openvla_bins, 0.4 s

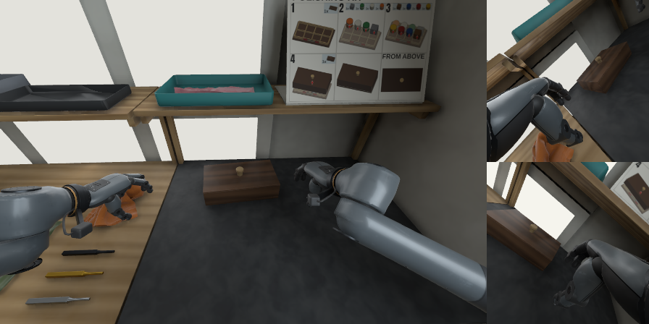R 182 80 538, -5 61 79, -14 -79 60, 68, tips 17 4 124, 27 89 125, 6 89 125, -13 40 67. L -298 110 512, 10 57 82, -33 79 -51, 67, tips 17 -5 124, 27 -88 125, 6 -88 125, -13 -40 66. Base. Head 3 38. Camera 564, 0 -79 -62

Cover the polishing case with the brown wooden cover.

151 134 117 130 131 130 180 128 128 128 128 128 128 128 128 128 128 128 128 130 129 121 127 123 124 177 128 128 128 128 128 128 128 128 128 128 128 128 128 128 128 128 128
